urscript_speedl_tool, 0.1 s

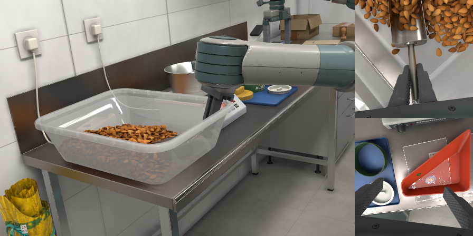R 417 338 1800, 0 100 0, 79 0 62, 128. L 43 454 1135, -32 94 -12, -35 0 94, 14. Base. Camera 508, -3 33 94, 99 10 0

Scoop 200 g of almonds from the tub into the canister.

speedl(in_tool([0.000, 0.000, 0.000, 0.00, 0.00, 0.00]), a=5) # right
rq_move(0) # right
speedl(in_tool([0.108, -0.009, 0.039, -0.04, 0.00, 0.12]), a=5) # left
rq_move(255) # left
set_base([0.000, 0.000, 0.00])
